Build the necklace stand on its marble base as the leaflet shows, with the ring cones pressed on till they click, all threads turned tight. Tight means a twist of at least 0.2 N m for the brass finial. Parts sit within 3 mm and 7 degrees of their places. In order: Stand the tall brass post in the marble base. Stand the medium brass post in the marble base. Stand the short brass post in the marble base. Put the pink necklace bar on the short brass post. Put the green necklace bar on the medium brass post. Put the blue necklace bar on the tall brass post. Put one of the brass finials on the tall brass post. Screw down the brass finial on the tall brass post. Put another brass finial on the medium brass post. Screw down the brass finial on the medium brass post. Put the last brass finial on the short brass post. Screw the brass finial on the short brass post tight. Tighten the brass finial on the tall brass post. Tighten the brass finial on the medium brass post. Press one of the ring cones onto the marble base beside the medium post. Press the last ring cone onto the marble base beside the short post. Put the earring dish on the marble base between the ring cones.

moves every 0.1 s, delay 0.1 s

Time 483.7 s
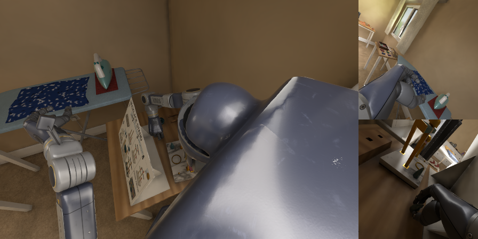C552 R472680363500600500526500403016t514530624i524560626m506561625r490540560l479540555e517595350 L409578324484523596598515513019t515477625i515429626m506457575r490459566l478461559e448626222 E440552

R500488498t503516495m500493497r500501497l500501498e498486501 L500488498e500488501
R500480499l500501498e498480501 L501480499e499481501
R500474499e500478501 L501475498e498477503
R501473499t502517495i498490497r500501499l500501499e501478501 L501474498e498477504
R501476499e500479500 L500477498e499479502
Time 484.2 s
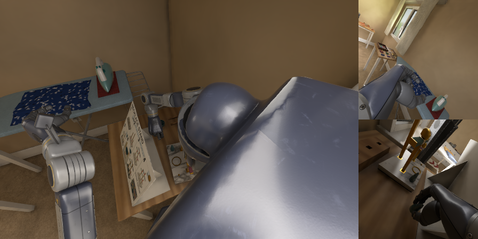C552 R472679363500600500526500403016t515530624i524561626m506561625r490541557l478541552e517595351 L409576324484523596598515513019t515477625i515429626m506457575r490459566l478461559e447627223 E440552

R500478498e498480500 L500478499e500479501
R500479498t503517495r499502499e498480500 L500479498e500479500
R500480498e497480500 L501480498e500479500
R501480499t503518495i498489496m499492497e497480500 L501480498e500480499
R501481499e497481499 L501481498e500480499
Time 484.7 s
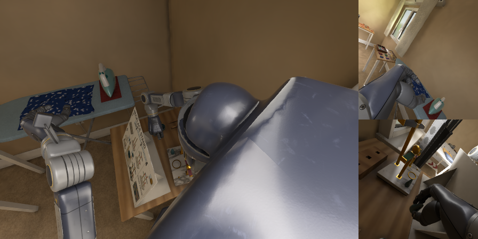C552 R472678363500600500526500403016t515530624i524561626m506561625r490543556l478542551e518595351 L409576324484523596598515513019t515477625i515429626m506457575r490459566l478461559e447626223 E440552

R500486499t503518494e495484499 L500487498e501483496
R500494498
L500499499
hold
hold
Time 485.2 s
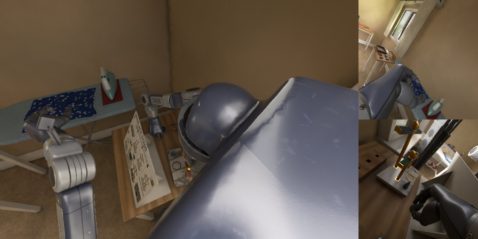C552 R472680363500600500526500404015t515531624i524560626m505561625r490543556l478542551e517595350 L409578324484523596598515513019t515477625i515429626m506457575r490459566l478461559e448626222 E440552

hold
R509496490
R519494480
R528493468500499501500e543502494
R532494459e547502489
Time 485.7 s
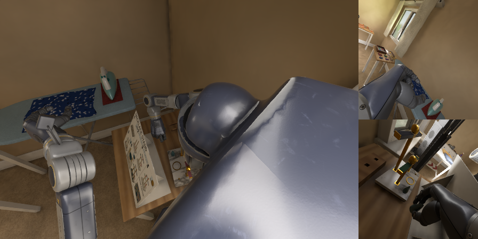C552 R477679358500600500526500404015t515531624i524560626m505561625r490543556l478542551e524595350 L409578324484523596598515513019t515477625i515429626m506457575r490459566l478461559e448626222 E440552

R529496452e543505485
R524499448500499500500e535507483
R520502447500497499500e528507483
R518505446499495500500e522507484
R519508447499492500500
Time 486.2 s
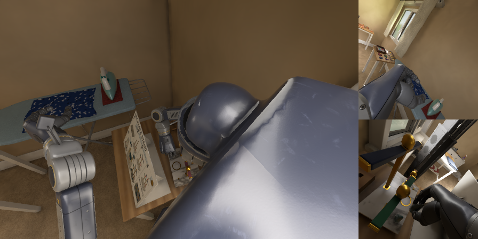C552 R491679331500600501530501405015t515531624i524560626m505561625r490543556l478542551e546598342 L409578324484523596598515513019t515477625i515429626m506457575r490459566l478461559e447626222 E440552

R520510448500490500500 L501499498
R519515451500489500500
R516521458499489499500
R510523474499493499500
R504522490500497500500
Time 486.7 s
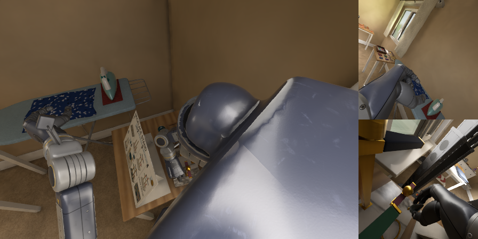C552 R500687307500600500547500412015t515531624i524560626m505561625r490543556l478542551e551602335 L409578324484523596598515513019t515477625i515429626m506457575r490459566l478461559e447626222 E440552

R501514498
R500506499
hold
R501500499
hold
hold
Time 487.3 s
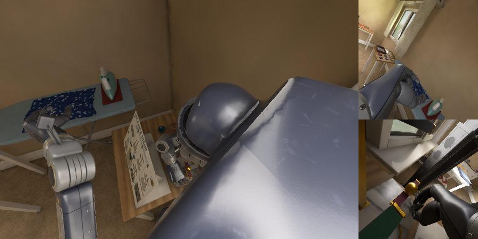C552 R501693306500600500548500412015t515531624i524560626m505561625r490543556l478542551e550605334 L409578324484523596598515513019t515477625i515429626m506457575r490459566l478461559e447626222 E440552

hold
R500502500t503524491i497485494m500490495
R499504500t504526491i497484494m500489495
R499504499
R500504498t504526490
R500504498
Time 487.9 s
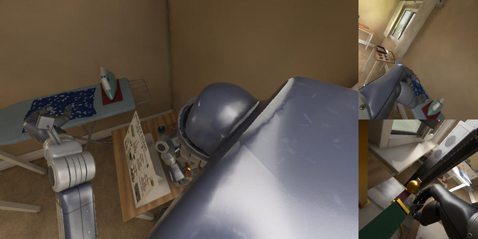C552 R500695306500600500548500412014t514531624i524560626m506561625r490543556l478542551e549605334 L409578324484523596598515513019t515477625i515429626m506457575r490459566l478461559e447626222 E440552

R500504499
R501505500
R501505500
R500505499
R500506499
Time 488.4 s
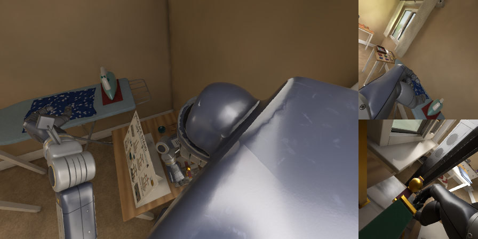C552 R500697306500600500548500412014t515531624i524560626m506561625r490543556l478542551e548606333 L409578324484523596598515513019t515477625i515429626m506457575r490459566l478461559e447626222 E440552

R500507499
R500509500
R500510500i497486495m500488495
R500511500
hold
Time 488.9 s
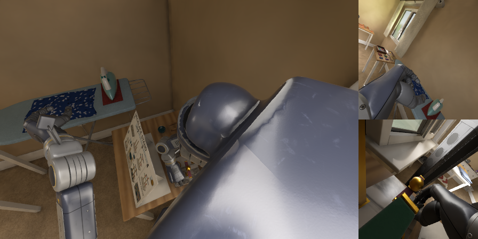C552 R500698306500600500548500412015t515530624i524560626m506560625r490543556l478542551e547607334 L409578324484523596598515513019t515477625i515429626m506457575r490459566l478461559e447626223 E440552

hold
R500508500
R500505500
R501503500
R501501500
hold
R500501500
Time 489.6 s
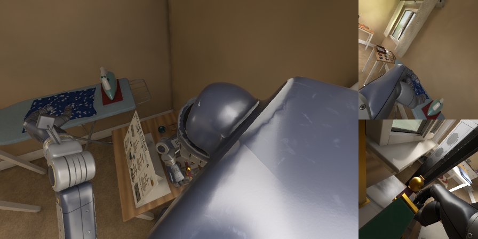C552 R500698306500600500548500412015t515531624i524560626m506561625r490543556l478542551e548607333 L409578324484523596598515513019t515477625i515429626m506457575r490459566l478461559e447626223 E440552

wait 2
R501500500t502522492i497487495m500489495
R501498500t502517495i498490496m500492496
R500497500t502513496i498492497m500494497
R500495500t501510498i498493498m500495498
R501493499t501508498i498494498m500495498
R501493499t501506499m500496498
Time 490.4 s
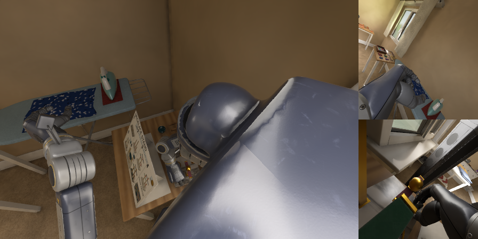C552 R500697306500600500548500412015t515531624i524561626m506562626r490543556l478542551e548606333 L409578324484523596598515513019t515477625i515429626m506457575r490459566l478461559e447626222 E440552

R500494499t501505499i499495499r500500501l501500501
Rt501504499m500497499r500499502l501499502
Ri500497499r500499503
Rt500503499l500499502
Rt500502499r500500502
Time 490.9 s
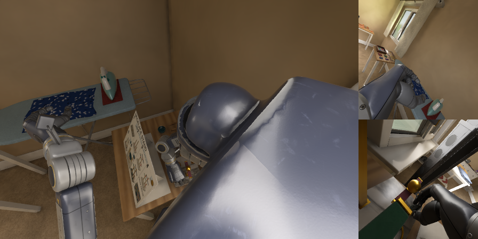C552 R500696306500600500548500412013t515532624i524560626m506561625r490542558l479541553e548606334 L409577324484523596598515513019t515477625i515429626m506457575r490459566l478461559e447626222 E440552

Rl500499502
Rm500498499r500499502
Rt500502500l501500501
Ri500498500r500500501
Rt500501500i500499500m500499500r500501499l500500499
Rt500499500i500501500m500501500
Rt500498500i500502500m500502500
Rt500496500i500503500m500504500
Rt500495500i500504500m500505500
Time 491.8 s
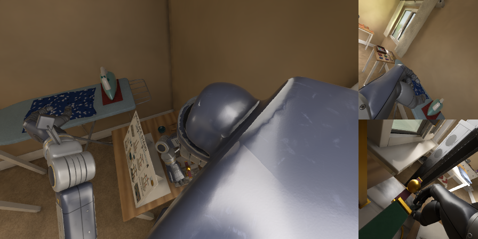C552 R500695306500600500548500412017t515530624i524562626m506563625r490542560l478540554e548606334 L409578324484523596598515513019t515477625i515429626m506457575r490459566l478461559e447626222 E440552

Rt500494500i500508500m500507500r500500502l500500502
Ri499507500l501499504
hold
Rr500500502
Rr500500502l500500502
Rr500500502
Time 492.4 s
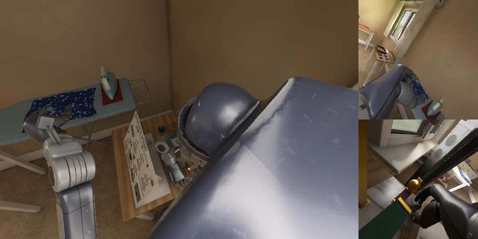C552 R500695306500600500548500412032t515524624i523570626m506570625r490542563l479539559e548606334 L409578324484523596598515513019t515477625i515429626m506457575r490459566l478461559e447626222 E440552

hold
Rr500499501
Rr500499501
R501498499
R501487499r500499501
R500476500500501500500
R497469507500504500500
R495468517500507500500t500496500i500503500m500504500
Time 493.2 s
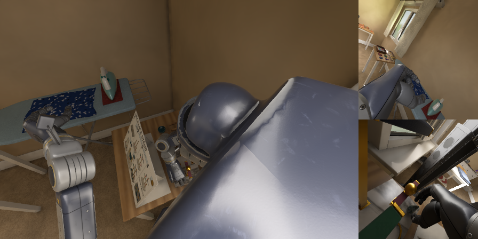C552 R500690306499600500547500412032t515524624i523571626m506570625r490540566l478539560e550603335 L409578324484523596598515513019t515477625i515429626m506457575r490459566l478461559e447626222 E440552

R491477530500512500500t500488500i500512500m500512500
R488488540500517500500t500480500i500519500m500519500
R487493544500519500500t500484500
R487494544500519499500i500508499
R488496543501519499500
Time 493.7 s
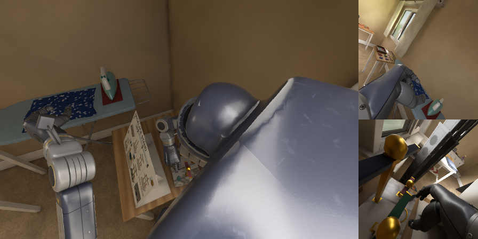C552 R495680323500600500524500403067t515506624i524588626m506588626r490540566l478539560e553599336 L409578324484523596598515513019t515477625i515429626m506457575r490459566l478461559e447626222 E440552

R489498541501519499500
R490500539501519499500
R491503538500518499500
R492505537500518498500
R492507536500519498500e483499509
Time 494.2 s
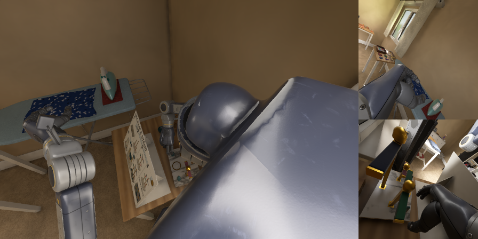C552 R489679346502600499489499401072t515503624i524590625m506590625r490540566l478539560e548600339 L409578324484523596598515513019t515477625i515429626m506457575r490459566l478461559e447626222 E440552

R493508535501519497500
R493508534501518497500
R493507529500518498500
R494506524499519498500
R495505520499519498500
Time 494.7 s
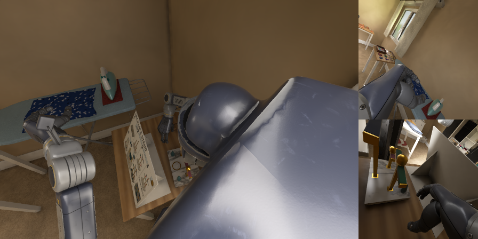C552 R485684365506600496455500411072t515503624i524590625m506590625r490540566l478539560e537600343 L409578324484523596598515513019t515477625i515429626m506457575r490459566l478461559e447626222 E440552

R494504516500518498500
R494504513500518498500
R495503512499519498500
R495503511498519499500e495500502
R495503510499518499500
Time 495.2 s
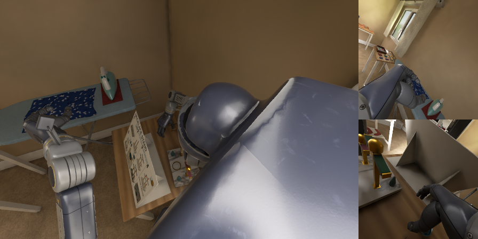C552 R482687375508599491426500432072t515503624i524590625m506590625r490540566l478539560e532602344 L409578323484523596598515513019t515477625i515429626m506457575r490459566l478461559e447626222 E440552

R495503510499518499500
R495502509498519499500
R495502507498519499500
R496502507498518499500
R495502507498518499500
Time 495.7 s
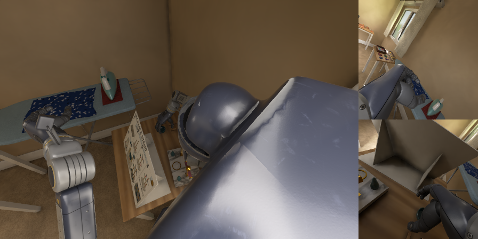C552 R479688380507599485409500459072t515503624i524590625m506590625r490540566l478539560e532603343 L409578323484523596598515513019t515477625i515429626m506457575r490459566l478461559e447626222 E440552

R495502507499519499500
R495502506499519500500
R496502505498519500500e505503496
R496502505498518500500e505502496
R496502506498518500500e505504495
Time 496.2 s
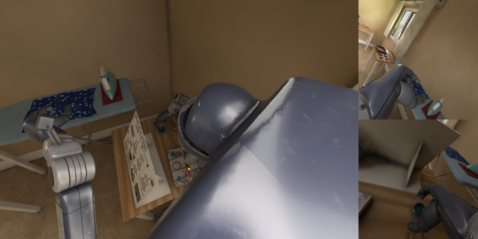C552 R476690384501598479400500497072t515503624i524590625m506590625r490540566l478539560e535605340 L409578323484523596598515513019t515477625i515429626m506457575r490459566l478461559e447626222 E440552

R496502505498519500500e507506493
R496502504498519501500e507505492
R496502504498518501500e507505492
R496502504498518501500e506505492
R496502504498519501500
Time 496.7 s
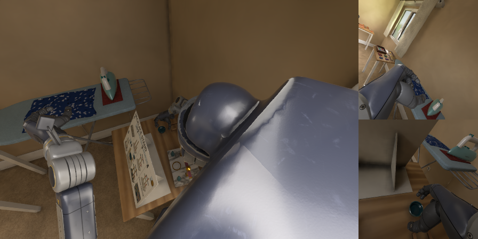C552 R473692388492597475405500531072t515503624i524590625m506590625r490540566l478539560e539608336 L409578324484523596598515513019t515477625i515429626m506457575r490459566l478461559e447626222 E440552

R496502504499519501500
R496503504499518501500
R496504503498517501500
R497507502499514501500
R498508501500509501500
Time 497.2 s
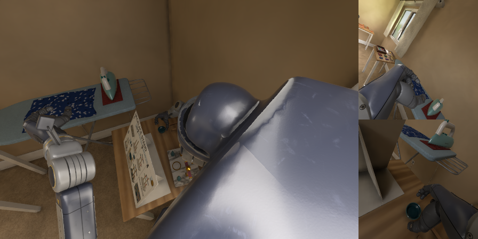C552 R471694391482595476421501562072t515503624i524590625m506590625r490540566l478539560e542611332 L409578324484523596598515513019t515477625i515429626m506457575r490459566l478461559e447626222 E440552

R500506500500505500500
hold
R500500499
hold
hold
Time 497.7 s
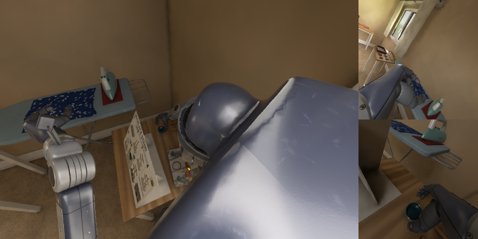C552 R470697391479595478427500569072t515503624i524590625m506590625r490540566l478539560e541612331 L409578324484523596598515513019t515477625i515429626m506457575r490459566l478461559e447626222 E440552

hold
R501507499
R501515500
R500518500
R500516499
R500509498
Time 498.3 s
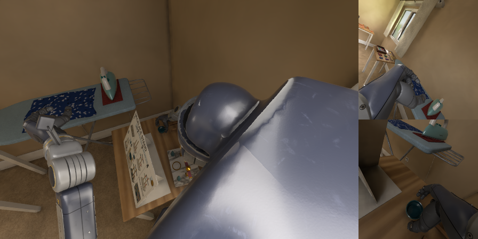C552 R470703392479595477427500569072t515503624i524590625m506590625r490540566l478539560e536614331 L409578324484523596598515513019t515477625i515429626m506457575r490459566l478461559e447626222 E440552

hold
hold
Rt500505500i500495500m500496500
Ri500494500m500495500
Rt500505500i500494500m500495500
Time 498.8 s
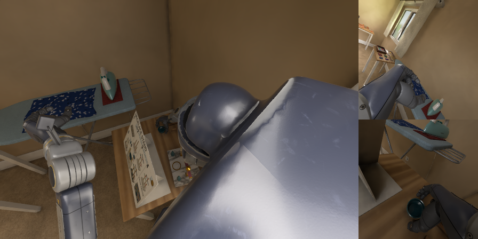C552 R470705392479595478427500569070t515504624i524589625m506589626r490540566l478539560e534615331 L409578324484523596598515513019t515477625i515429626m506457575r490459566l478461559e447626222 E440552

Rt500505500i500494500m500495500
Rt500505500i500495500m500495500
Rt500504500i500495500m500495500
Rt500504500i500495500m500495500
Rt500504500i500499500m500495500
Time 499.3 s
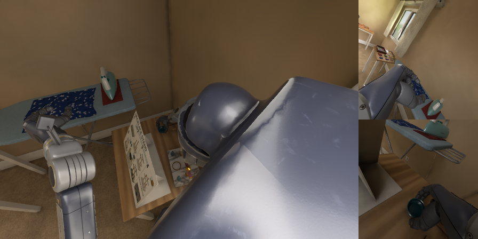C552 R470705392479595478427500569055t515511624i524580625m506581626r490540566l478539560e534615330 L409578324484523596598515513019t515477625i515429626m506457575r490459566l478461559e447626222 E440552

Rt500499500i500501500m500495500
Rt500504500i500498500m500498499
Rt501510500i500495500m500497499r500500497l501501498
Rt501516498i499493499m500495498
Rt501514498r500500497l501500497
Rt500514498i499492499m500492498r500500497l501500497
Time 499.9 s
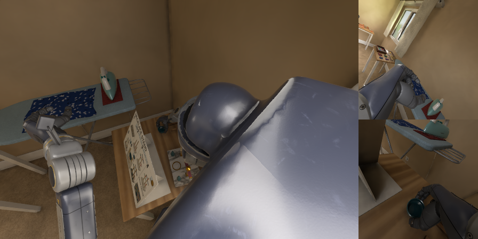C552 R470705392479595478427500569050t515513625i524578625m506578625r490540564l479540558e534615330 L409578324484523596598515513019t515477625i515429626m506457575r490459566l478461559e447626222 E440552

Rr500500497
Rr500500497l500500498
Rm500493499r500500497l500500498
hold
R500494499r500501498l500501498e499493503 L501495498e500495501
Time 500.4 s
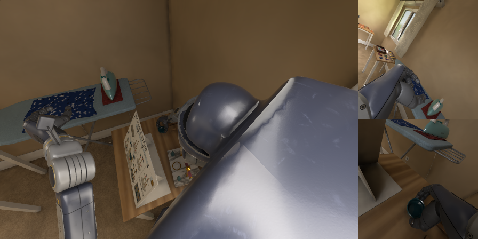C552 R470705392479595478427500569050t515513624i524578625m506578625r490540559l479540554e534615330 L409578324484523596598515513019t515477625i515429626m506457575r490459566l478461559e447626222 E440552

R500486499e499485503 L501487498e500487501
R501478499e500480502 L500479498e499480501
R501474498r499501499l500501499e503478500 L500474498e498477503
R501473498e503478501 L501474498e498477504
R500475499e501478501 L501476498e499478503
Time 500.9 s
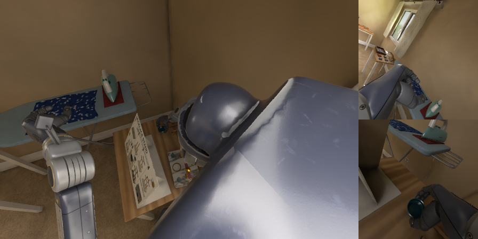C552 R470704392479595478427500569050t515513624i524578625m506578625r490541557l479541552e535615331 L409577324484523596598515513019t515477625i515429626m506457575r490459566l478461559e447626223 E440552

R500477499r500501499l500501499e499479501 L500478499e500479501
R500479499e498479501 L500479499e500479500
R500483498e494480501 L501483498e501481497
R501490498e492486501 L500491497e502487496
hold
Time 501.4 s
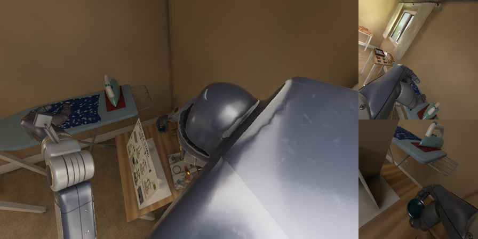C552 R470704392479595478427500569050t515513624i524578625m506578625r490542556l478542551e535614331 L409577324484523596598515513019t515477625i515429626m506457575r490459566l478461559e447625223 E440552

hold
L501499499
R500498499
hold
R501496493500497500500
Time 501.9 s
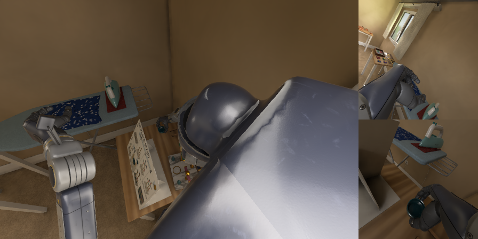C552 R470705392479595478427500569050t515513624i524578625m506578625r490542556l478542551e534615331 L409578324484523596598515513019t515477625i515429626m506457575r490459566l478461559e448626222 E440552

R503494486500493501500
R506492478500488501500
R507490470500484500500
R507489467500481500500
R507490466500481500500
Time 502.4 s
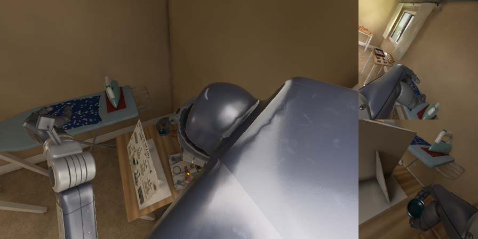C552 R472703383483595475417500556050t515513624i524578625m506578625r490542556l478542551e540615328 L409578324484523596598515513019t515477625i515429626m506457575r490459566l478461559e448626222 E440552

R508491467500481500500e514496496
R508492468499481500500
R507493470499481500500
R507494470500480500500
R508496471500480500500
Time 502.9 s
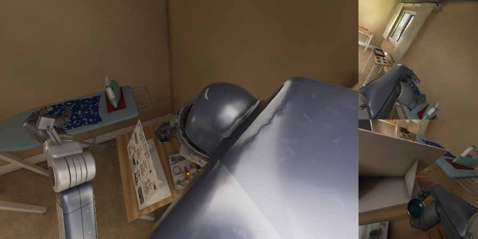C552 R476699368492595470404500526050t515513624i524578625m506578625r490542556l478542551e547614325 L409578324484523596598515513019t515477625i515429626m506457575r490459566l478461559e447626222 E440552

R508497472499481500500
R507498473499481500500e503497503
R507499473500481500500e502496505
R508499474500481500500
R508500475500481500500
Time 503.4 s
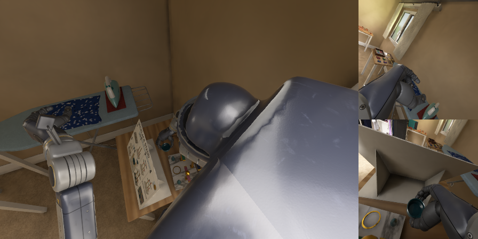C552 R480697351504595470401500486050t515513624i524578625m506578625r490542556l478542551e549613324 L409578324484523596598515513019t515477625i515429626m506457575r490459566l478461559e447626222 E440552

R507501476500481500500
R507501477500481500500
R507501479499481500500
R507501480499481500500
R507501483500481500500e494496510
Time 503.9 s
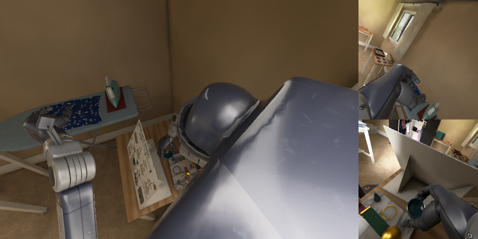C552 R485698339514595473412500452050t515513624i524578625m506578625r490542556l478542551e549612326 L409578324484523596598515513019t515477625i515429626m506457575r490459566l478461559e447626222 E440552

R507502484500481500500t502514498r500501500
R507502486500481500500
R507502487500481500500
R507502488500481500500
R507503489500481500500
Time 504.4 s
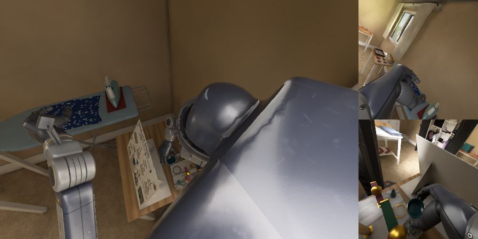C552 R489700332523595480435500424050t515513624i524578625m506578625r490543556l478542551e545611330 L409578324484523596598515513019t515477625i515429626m506457575r490459566l478461559e447626222 E440552

R507503490500481500500
R507502491500481499500e487496510
R506502492500481499500e487496510
R506503492500481500500e487498508
R507504492500481500500e488499506
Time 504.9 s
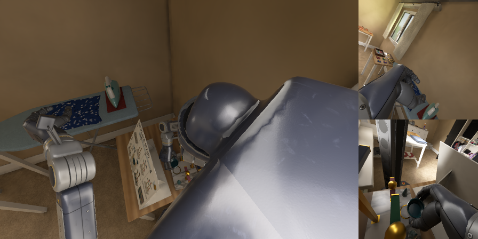C552 R492702327529595490467500406050t515513624i524578625m506578625r490543556l478542551e539610335 L409578324484523596598515513019t515477625i515429626m506457575r490459566l478461559e447626222 E440552

R506504493500482500500e487499506
R506509494500482500500t500514498i500493499
R506515495500482500500
R505519495500487500500
R502519497
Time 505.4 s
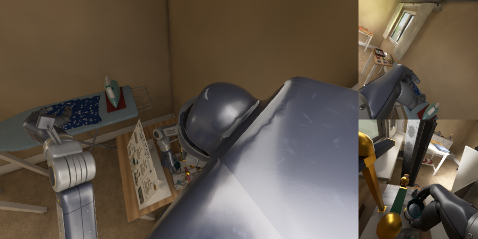C552 R496707325531595500501500400050t515513624i524578625m506578625r490543556l478542551e531610337 L409578324484523596598515513019t515477625i515429626m506457575r490459566l478461559e447626222 E440552

R500513498
R501506499
R501502499
hold
hold
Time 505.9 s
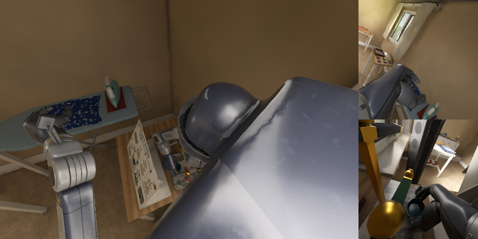C552 R497713325531595501506500400050t515513624i524578625m506578625r490543556l478542551e527613335 L409578324484523596598515513019t515477625i515429626m506457575r490459566l478461559e448626222 E440552

hold
hold
R499505498
R499509497
R500508497
R500505498
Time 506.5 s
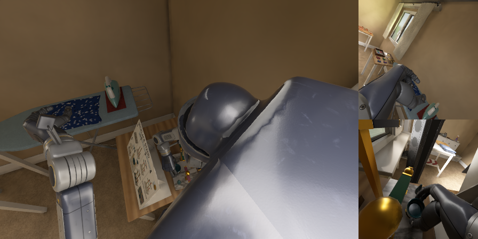C552 R496716324531595501506500400050t515513624i524578625m506578625r490543556l478542551e526614334 L409578324484523596598515513019t515477625i515429626m506457575r490459566l478461559e448626222 E440552

R500503498
R501502499
R501502499
R500502499
hold
